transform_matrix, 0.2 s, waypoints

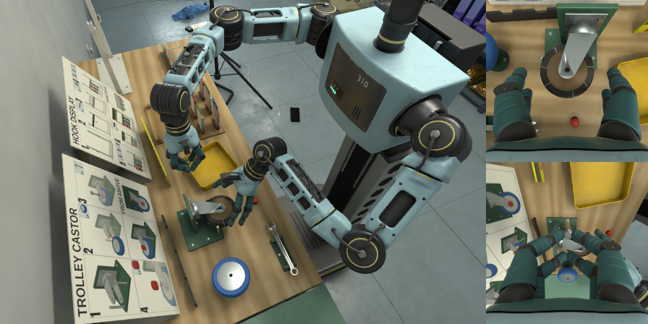R 553 -56 1004, 0 9 -100, -100 -4 0, 8, tips 18 -11 131, 19 14 131, -19 6 128, -19 -6 128. L 476 45 901, 54 0 -84, 0 -100 0, 112, tips 19 66 132, 19 -66 131, -19 -66 131, -19 66 131. Base. Camera 596 440 1672, -23 -54 -81, -93 38 1
right matrix: 0.040 -0.999 -0.004 0.553 -0.995 -0.040 0.089 -0.056 -0.090 0.001 -0.996 1.004; gripper: 0.008; thumb: 0.018 -0.011 0.131; index: 0.019 0.014 0.131; middle: -0.019 0.006 0.128; ring: -0.019 -0.006 0.128
left matrix: 0.843 0.002 0.538 0.476 0.000 -1.000 0.004 0.045 0.538 -0.004 -0.843 0.901; gripper: 0.112; thumb: 0.019 0.066 0.132; index: 0.019 -0.066 0.131; middle: -0.019 -0.066 0.131; ring: -0.019 0.066 0.131
base: 0.000 0.000 0.000

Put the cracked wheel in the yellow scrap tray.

right matrix: 0.040 -0.999 -0.003 0.552 -0.996 -0.040 0.084 -0.056 -0.084 0.000 -0.996 1.004; gripper: 0.000; thumb: 0.018 -0.003 0.128; index: 0.017 0.002 0.126; middle: -0.019 0.001 0.125; ring: -0.019 -0.001 0.126
left matrix: 0.840 -0.002 0.542 0.495 -0.002 -1.000 0.000 0.046 0.542 -0.001 -0.840 0.875; gripper: 0.111; ring: -0.019 0.066 0.132
